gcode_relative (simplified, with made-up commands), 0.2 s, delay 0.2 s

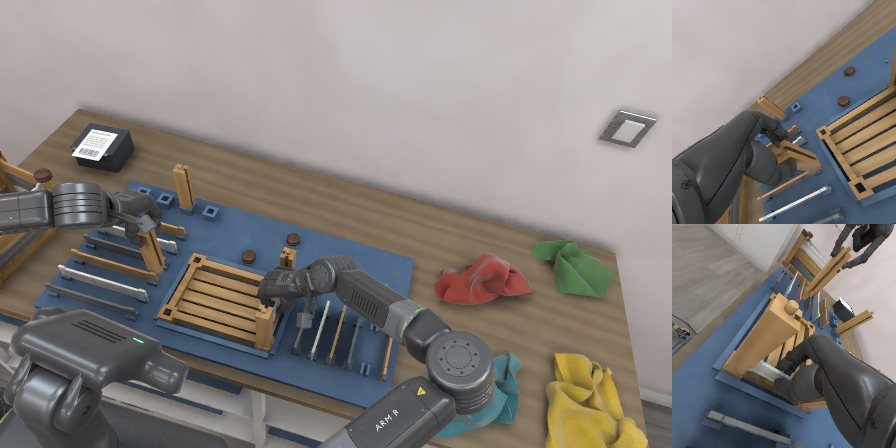R 455 -87 72, 1 5 -100, 7 100 5, 1, tips 15 38 124, 24 53 126, 6 55 125, -10 43 56, -22 42 51. L 462 195 218, 0 0 -100, -100 1 0, 24, tips 15 -25 124, 24 -64 125, 6 -64 125, -10 -42 56, -22 -41 51. Base. Camera -29 -242 1003, 64 7 -77, 24 -96 11

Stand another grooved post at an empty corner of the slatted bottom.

T1 G91 G1 X0.0 Y0.0 Z0.0 A0.0 B0.0 C0.0 S0.5
T2 G91 G1 X-22.2 Y-16.1 Z-12.4 A0.0 B0.0 C0.0 S9.0
